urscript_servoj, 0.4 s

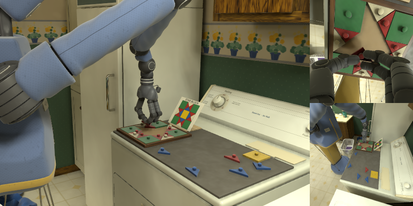R joints 123 1 -114 110 -58 23 -94, 596 174 64, 1 -1 -100, 39 -92 1, 4, tips 0 -15 158, 15 13 160, -15 8 159. Torso joints 646. Base. Camera 153 -1168 523, 33 91 -25, 94 -33 1
servoj([2.1478, 0.0172, -1.9956, 1.9254, -1.0040, 0.3990, -1.6468])
rq_move(249)
set_thumb([0.000, -0.015, 0.158])
set_index([0.015, 0.013, 0.160])
set_middle([-0.015, 0.008, 0.159])
set_torso([0.646])
set_base([0.000, 0.000, 0.0000])

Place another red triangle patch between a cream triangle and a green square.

servoj([2.1214, -0.0465, -1.9646, 1.9005, -1.0047, 0.3821, -1.5852])
rq_move(255)
set_thumb([0.000, -0.014, 0.157])
set_index([0.015, 0.010, 0.159])
set_middle([-0.015, 0.009, 0.159])
set_base([0.000, 0.000, -0.0002])
